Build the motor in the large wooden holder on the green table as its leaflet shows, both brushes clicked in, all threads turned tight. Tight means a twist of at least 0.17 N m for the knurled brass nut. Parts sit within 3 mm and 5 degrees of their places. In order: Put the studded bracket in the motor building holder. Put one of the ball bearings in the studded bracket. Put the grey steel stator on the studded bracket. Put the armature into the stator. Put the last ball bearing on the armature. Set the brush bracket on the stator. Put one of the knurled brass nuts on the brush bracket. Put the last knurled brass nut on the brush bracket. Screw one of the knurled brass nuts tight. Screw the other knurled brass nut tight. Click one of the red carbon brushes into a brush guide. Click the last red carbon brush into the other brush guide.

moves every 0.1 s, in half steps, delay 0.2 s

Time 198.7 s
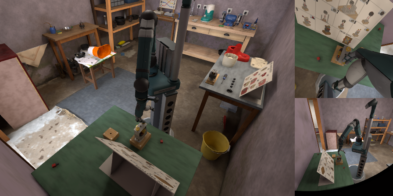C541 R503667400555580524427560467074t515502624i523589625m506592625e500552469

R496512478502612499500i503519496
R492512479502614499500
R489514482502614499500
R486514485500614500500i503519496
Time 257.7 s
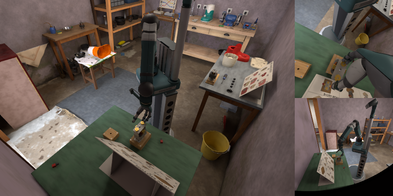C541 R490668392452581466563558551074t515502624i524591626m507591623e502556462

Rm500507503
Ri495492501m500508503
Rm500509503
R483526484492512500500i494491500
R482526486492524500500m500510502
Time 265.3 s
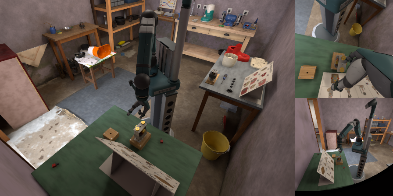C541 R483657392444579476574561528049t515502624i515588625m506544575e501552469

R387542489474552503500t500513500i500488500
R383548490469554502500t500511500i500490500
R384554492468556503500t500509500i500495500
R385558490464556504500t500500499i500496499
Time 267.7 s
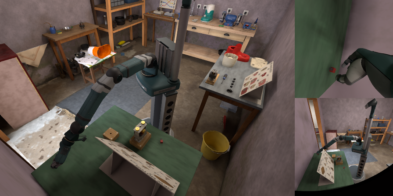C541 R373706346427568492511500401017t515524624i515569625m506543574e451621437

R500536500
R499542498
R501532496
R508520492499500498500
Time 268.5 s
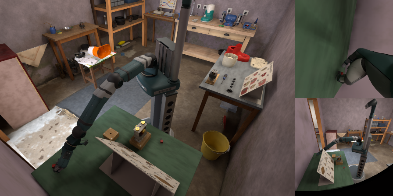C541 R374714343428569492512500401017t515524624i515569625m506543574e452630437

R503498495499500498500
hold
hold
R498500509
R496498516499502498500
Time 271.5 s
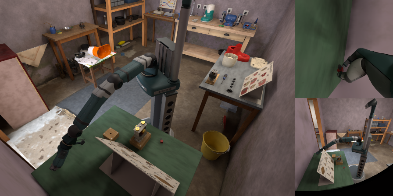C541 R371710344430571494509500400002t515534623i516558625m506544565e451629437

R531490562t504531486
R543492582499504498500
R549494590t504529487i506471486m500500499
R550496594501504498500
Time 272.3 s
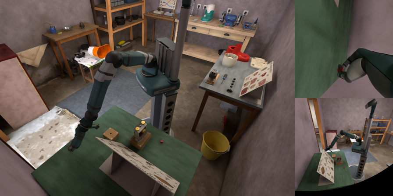C541 R387707372430571496505499400002t515534623i516559625m506545563e453598443

R554498591i504476489
R554500591501504498500
R553500587
R545502573t503523491
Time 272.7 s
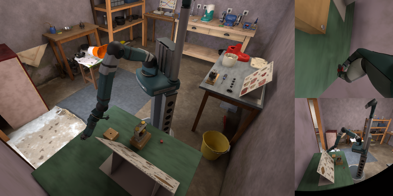C541 R399706391431572498503500400002t515535623i517559625m506545563e456586449

R534504555500502500500t504523491i502475488
R517516533
R506524515t506524490
R499530504
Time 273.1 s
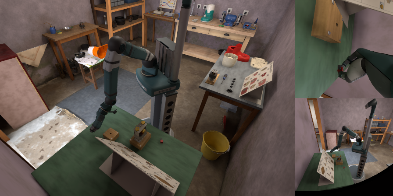C541 R409707405431572499501500400002t514535623i516559625m506545562e457581452

R498530501
R500522500
R500516500t502519493i503481492
Rt500507498i501493498
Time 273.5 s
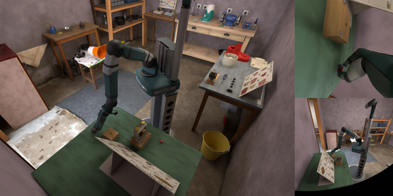C541 R409713405431572499501500400002t516534624i516559625m506545562e455585450

Rt500499500i500501500
Rt500497500i500503500
Rt500495500i500505500
Rt500492500i500508500m500499505
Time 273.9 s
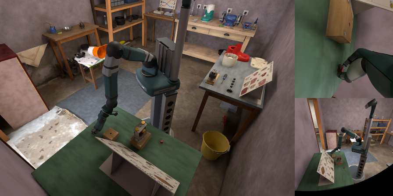C541 R409714405431572499501500400006t516532624i516561625m506545562e455587449

Rt500494500m500499504
Ri500503500m500499508
Rm500499507
Rt500500501m500500503
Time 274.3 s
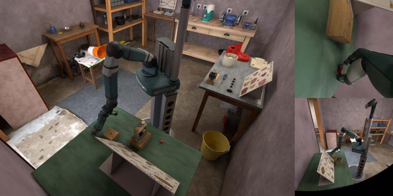C541 R409714405431572499501500400015t515525624i516569625m506544567e455587449

Rm500500502
Rm500500502
Rm500500502
R501500502m500501502
R503498503501500498500
R503498503501502498500t500506500i500495500
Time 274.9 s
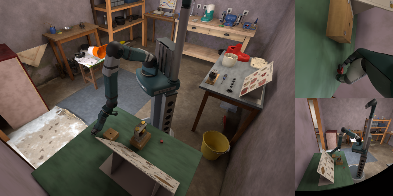C541 R409714405431572499501500400015t515525625i516568625m507543573e455587449

R503498503499502498500i500489500
R501500502t500506500
Rt500505500i500495500
Rt500501500
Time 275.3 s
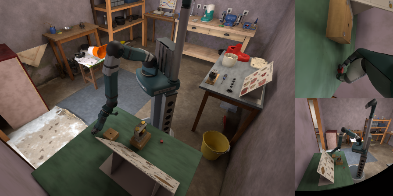C541 R409714406432573500501500400009t515529625i516564626m507544574e455586450

Rt500503499i501497499m500500499
Rm500500498
R500500500500504494500t500504499i501495499m500500497
R498500499500508485500i500496499
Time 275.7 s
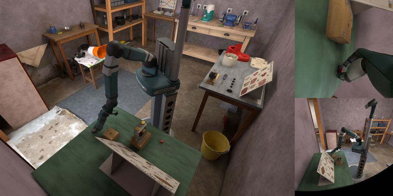C541 R409714406432573500500500400005t515531625i516559626m507544574e455586450

R495498497498516478500
R495500497498522471500m500500499
R496500499497526468500
R496498499495528466500
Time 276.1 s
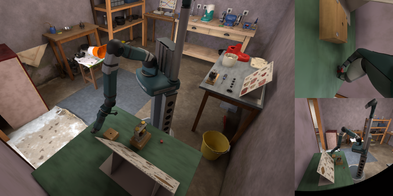C541 R409714406444583505490500400005t514531625i516559625m507544571e455584451

R494498500494532469500
R493498498492532469500
R494498500490534472500
R494500500489534474500t502504499
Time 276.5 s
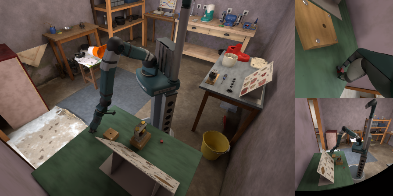C541 R409714406467594511469500405005t514531625i516559625m507544571e455582453

R494500502487536475500
R494500502487536476500
R494500502485536477500
R495500504484536479500
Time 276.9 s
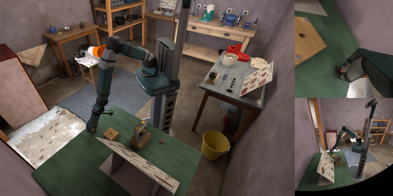C541 R409714406485598509448500415005t515531625i516558625m507544571e455581454

R497500503483536482500
R497500503481536482500
R497500505481536482500
R497502505479536485500
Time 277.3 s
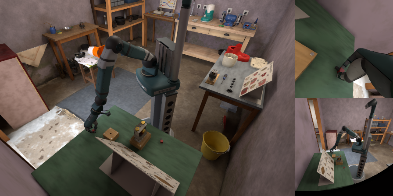C541 R408714406501600499427500431005t515531625i516558625m507544571e453581455

R498502507479534485500
R498502507480532487500
R499500504483524492500
R499500502488516495500
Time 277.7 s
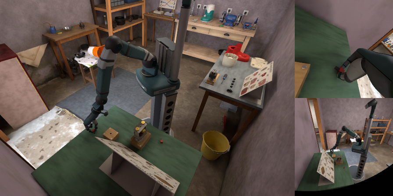C541 R408714406510598483412501452005t516531625i516559625m507544571e452582456

hold
R500502500498502499500
hold
R500500500500500500500
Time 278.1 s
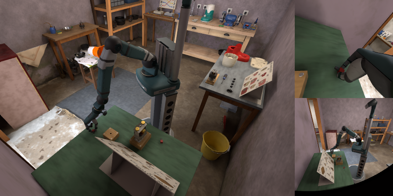C541 R408714406511596475408500462005t516531625i516559625m507544571e452582456

Rt500503499i500498499
Rt500501500i500499500
Rt500499500i500501500
Rt500497500i500503500
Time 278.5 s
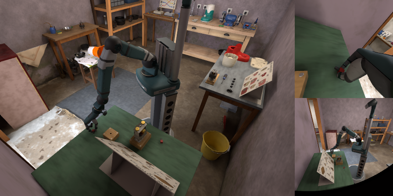C541 R408714406511596475408500462005t516531625i516559625m507544571e452582456

Rt500495500i499505500
Rt500494500i499509500m500500502
R500500500t500497500i500507500
Ri500504500
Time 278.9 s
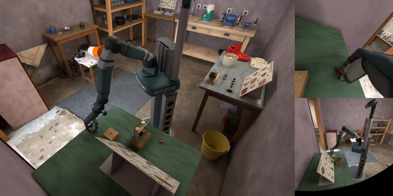C541 R408714406511596475408500462013t516526625i515564626m507544571e452582456

Rm500500502
Rt500501500
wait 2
R502498501502498501500
R503498503503494503500t499506500i500494500
R503498503i501489500
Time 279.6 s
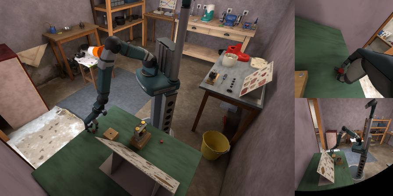C541 R408714406511596475408500462015t516526625i515568626m507544574e452582456

Rt499506500i500494500
Rt500506500i500494500
Rt500502499i500497499
Rt501505498i501493498m500499499
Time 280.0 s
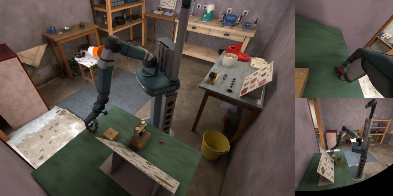C541 R409713407510597476409500459006t515531625i516560626m507544574e452582456

Rt501508497i502489496m500500497
Rt501511497
Ri502489497m500500497
Rm500500497
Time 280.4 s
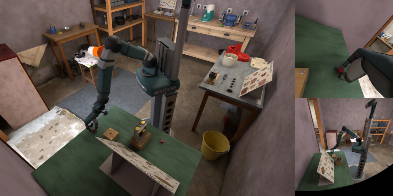C541 R409713407510597476409500459004t515532624i516559625m507544573e452582456

Rm500500497
Rm500500497
hold
R500496500m500500497
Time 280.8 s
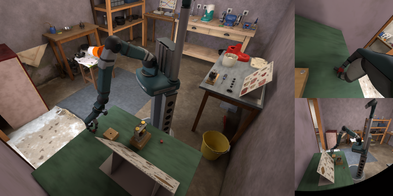C541 R409713407510597476409500459004t515532624i516558626m507544569e452582456

R500484500
R502472501i501490496m500500497
R509472502
R520476505500498500500t502511497m500501498
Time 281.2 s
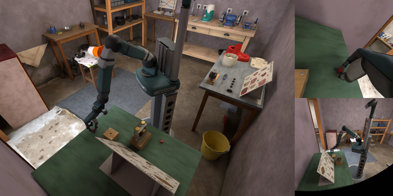C541 R409711407510597476409500459004t515532624i516558626m507544566e453581457

R542474509500496500500
R567470517501492498500
R586462518501490498500
R597454515499488498500
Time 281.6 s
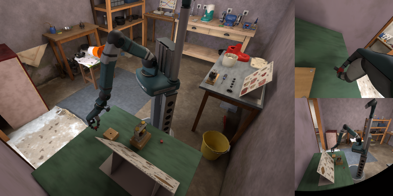C541 R415706408511597476410500457004t515532624i516558625m507545563e456575459

R602450503499484498500
R603450489501480498500
R605456474501478498500
R607462465501476496500
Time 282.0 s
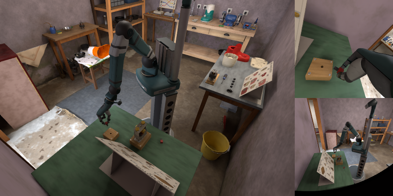C541 R437695410514597478415501447004t515532624i516558625m507545563e471562464

R610468462501474498500
R610472464501472498500
R609478468499472498500
R605482474499474498500
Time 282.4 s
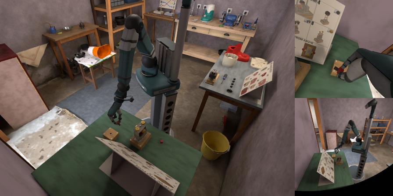C541 R459688404519597482426502432004t515532624i516558625m507545563e484556466

R584488479499480498500
R558494486499486498500
R533498493
hold
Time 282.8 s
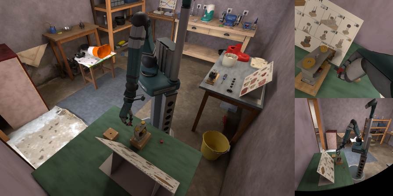C541 R475685400522596485437502422004t515532624i516558625m507545563e491554467

hold
hold
hold
hold
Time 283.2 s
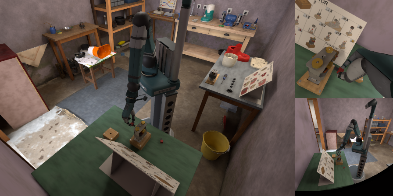C541 R477685400522596485438502422004t515532624i516558625m507545563e491554467

R504498499499496502500
R505496496495492505500
R507496496495492505500
R507498496497494503500
hold
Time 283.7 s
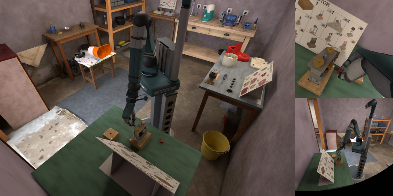C541 R477685399521597484440500420004t515532624i516558625m507545563e492554467

hold
R500500500500500500500
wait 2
R501500498
R505500495500498500500
R507500494
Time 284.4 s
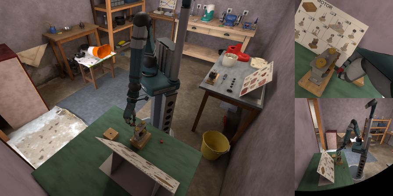C541 R478684399520597484442498419004t515532624i516558625m507545563e492554467

R507500494500498500500
hold
hold
hold
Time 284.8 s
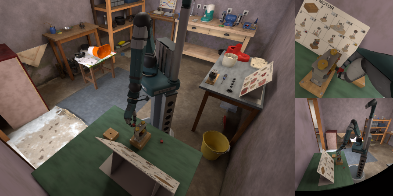C541 R479685398520597484443498418004t515532624i516558625m507545563e492554466

R503500497500498500500
R509500494
R509500494500498500500
R507500494500498500500
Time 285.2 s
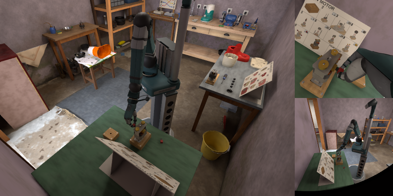C541 R480685397520597484444498417004t515532624i516558625m507545563e493555466

R507500494500498500500
R507500494500498500500
hold
R503500497
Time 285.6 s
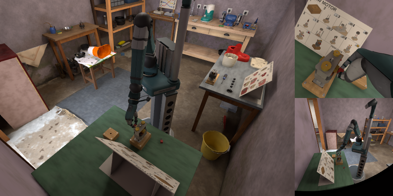C541 R482685396520597485445498416004t515532624i516558625m507545563e493555465

hold
R501500498
hold
R498500501
R496500501
R496500501500502500500
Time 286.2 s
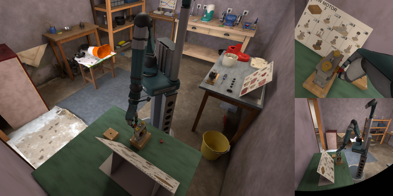C541 R482684396520597485445498416004t515532624i516558625m507545563e493555465

R497500503t500511497m500500499
R497500503
hold
hold
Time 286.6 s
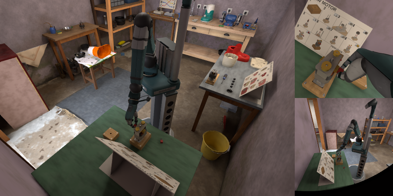C541 R481685396520597484445498417004t516532624i516558625m507545563e493555465

R500500500t500514496i502488496
R501500498t500513496i502489496m500500501
Rt500504499i501496499m500500501
Rt500499500i500501500m500500499
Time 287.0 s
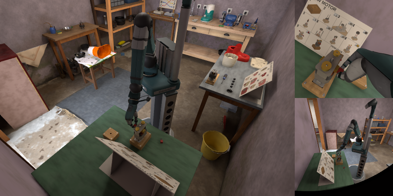C541 R481685396520597484445498417004t516532624i516558625m507545563e493555465

Rt500497500i499504500m500500499
Rt500495500i499505500
Rt500493500i499510500m500499505
Rt500495500i500507500m500499504
Rt500499500m499499507
